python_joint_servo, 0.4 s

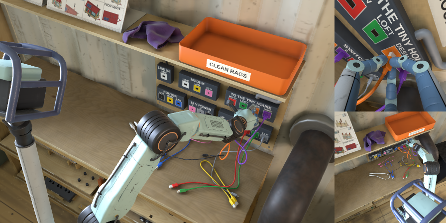R joints 25 27 92 119 24 -64, 704 -235 288, 92 -6 -39, 12 -90 42, 8, tips 0 -14 147, 7 4 144, -10 9 147. Torso joints 283. Base. Camera -358 -457 1298, 61 37 -70, 52 -86 0
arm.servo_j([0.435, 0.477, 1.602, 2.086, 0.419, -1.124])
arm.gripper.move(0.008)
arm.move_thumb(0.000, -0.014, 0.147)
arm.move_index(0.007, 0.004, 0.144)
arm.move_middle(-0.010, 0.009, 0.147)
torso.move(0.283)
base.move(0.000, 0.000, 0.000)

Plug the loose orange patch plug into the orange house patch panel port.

arm.servo_j([0.433, 0.492, 1.585, 2.088, 0.414, -1.125])
arm.gripper.move(0.000)
arm.move_thumb(0.000, -0.003, 0.142)
arm.move_index(0.001, 0.000, 0.141)
arm.move_middle(0.001, -0.001, 0.139)
